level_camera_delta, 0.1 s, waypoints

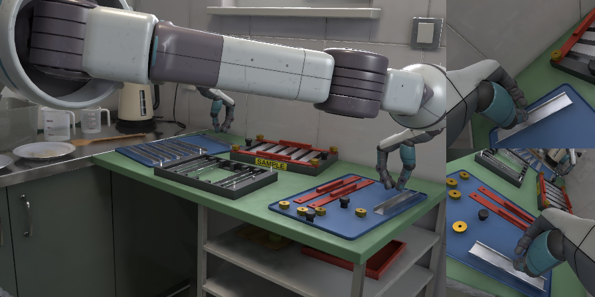R 465 417 1184, 4 100 -5, -70 6 72, 6, tips 21 45 154, 29 72 155, 5 71 154. L 1 417 1780, -5 100 -4, -81 -6 -59, 7, tips 21 -44 153, 30 -71 155, 6 -72 155. Base. Camera 477, 1 27 96, 100 -2 0

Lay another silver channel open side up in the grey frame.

R500520501500500500499t500501499m500500500 L499514500500500500499t500501500i500500500m500500500 B500500500
